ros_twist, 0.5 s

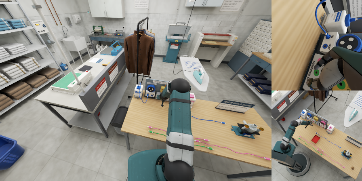R 670 -185 936, 16 -62 -77, 78 56 -29, 17, tips 16 24 124, 16 69 125, 7 43 74. Base. Camera 22 167 1726, 72 -5 -69, -7 -100 0

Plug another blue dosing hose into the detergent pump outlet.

twist: {linear: {x: -0.047, y: -0.066, z: -0.012}, angular: {x: 0.35, y: -0.10, z: -0.61}}
gripper: {position: 0.017}
thumb: {thumb_x: 0.000, thumb_y: 0.000, thumb_z: 0.000}
index: {index_x: 0.000, index_y: 0.000, index_z: 0.000}
middle: {middle_x: 0.000, middle_y: 0.000, middle_z: 0.000}
cmd_vel: {linear: {x: 0.000, y: 0.000}, angular: {z: 0.000}}
